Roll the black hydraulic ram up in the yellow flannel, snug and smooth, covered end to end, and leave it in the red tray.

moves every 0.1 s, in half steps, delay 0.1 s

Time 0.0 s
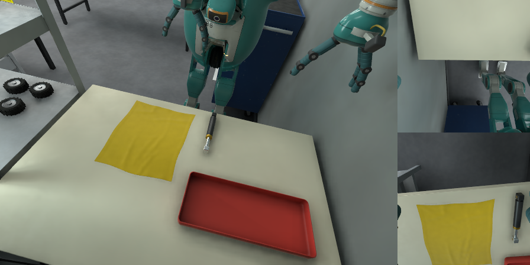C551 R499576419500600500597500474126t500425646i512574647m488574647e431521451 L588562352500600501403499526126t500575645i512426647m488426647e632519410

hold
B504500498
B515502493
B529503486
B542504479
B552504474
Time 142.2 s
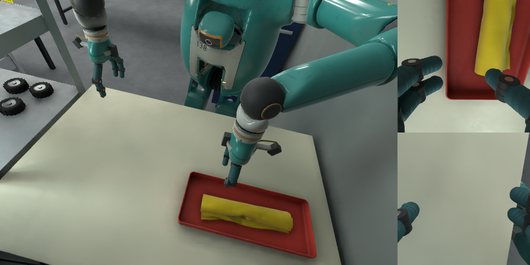C551 R440604383500600500520500598092t500445646i512554647m488554647e404533447 L532609311499600494480494402043t500531645i512470647m488471647e601530338

L446470567496500502500
L446470567496500502500
L451472563496500502500
L469482539
hold
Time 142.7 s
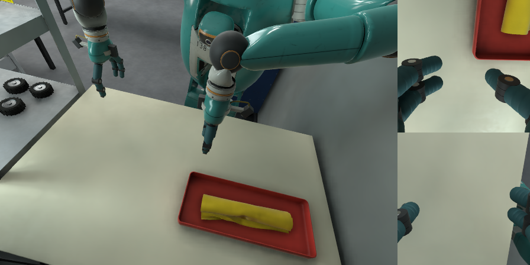C551 R440604383500600500520500598092t500445646i512554647m488554647e404533447 L518601328498599489480489403043t500531645i512470647m488471647e592525338

hold
hold
hold
hold
hold
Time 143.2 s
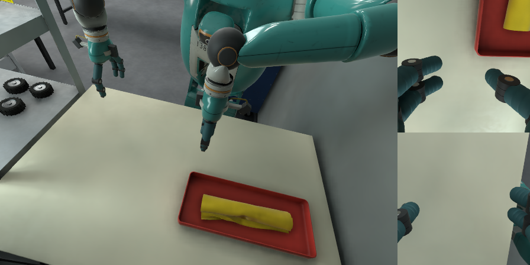C551 R440604383500600500520500598092t500445646i512554647m488554647e404533447 L517601328498599490480489403043t500531645i512470647m488471647e591525338

hold
hold
hold
hold
hold
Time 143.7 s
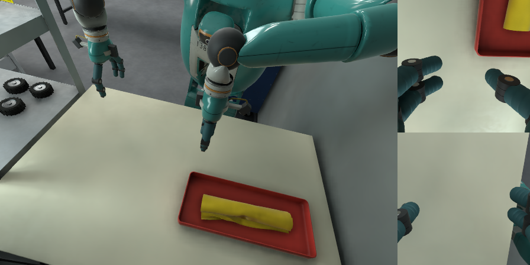C551 R440604383500600500520500598092t500445646i512554647m488554647e404533447 L517601328498599490480490403043t500531645i512470647m488471647e591525338

done
